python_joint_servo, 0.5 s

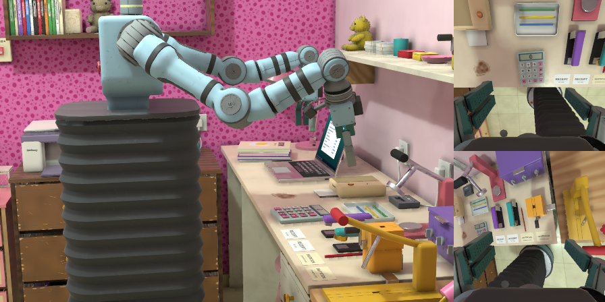R joints 49 30 69 45 -107 9, 524 -343 324, 26 32 -91, -16 -92 -36, 120. L joints 63 0 43 0 -106 0, 553 212 287, 0 0 -100, 0 -100 0, 120. Torso joints 465. Camera 37 -1960 657, 12 97 -19, 99 -12 -2
right.servo_j([0.855, 0.525, 1.197, 0.778, -1.863, 0.150])
right.gripper.move(0.120)
left.servo_j([1.107, -0.001, 0.746, -0.002, -1.851, 0.000])
left.gripper.move(0.120)
torso.move(0.465)

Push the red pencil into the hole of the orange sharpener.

right.servo_j([1.056, 0.104, 0.949, 0.219, -1.930, 0.091])
left.servo_j([1.107, -0.001, 0.745, -0.001, -1.852, 0.001])
